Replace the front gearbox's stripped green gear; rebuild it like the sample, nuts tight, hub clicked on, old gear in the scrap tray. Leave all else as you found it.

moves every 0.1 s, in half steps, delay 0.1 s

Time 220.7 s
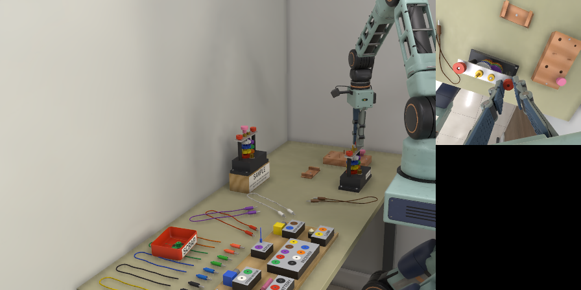C518 R616642676500600500503500600021e625516608

R500500500500604500500
R500500500500600500500
R500498500500600500500
R500500500500602500500
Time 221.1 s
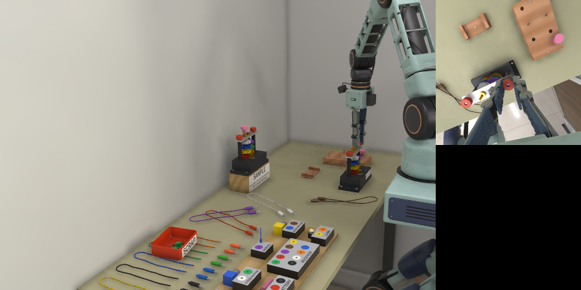C518 R616642676500600500573500569021e619516608

R500500500500604502500
R500500500500602502500
R500500500500602500500
R500500500500602502500
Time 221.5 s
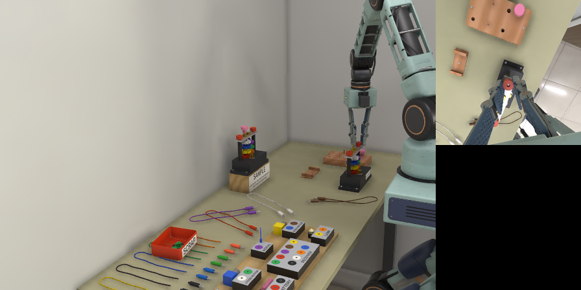C518 R617642676500600500600500497021e613516607

R500500500500604502500
R500500500500602500500
R500500500500604500500
R498500500500602500500
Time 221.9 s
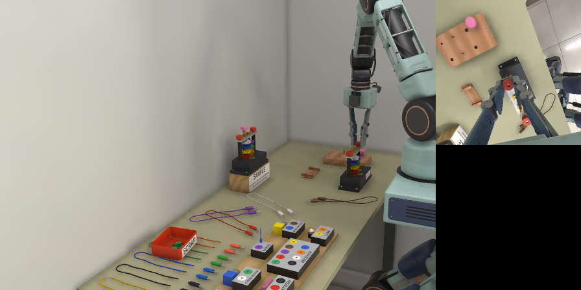C518 R617642676500600500569500428021e607518607

R498500500500602500500
R498500500500602500500
R498500500500604500500
R498500500500604502500
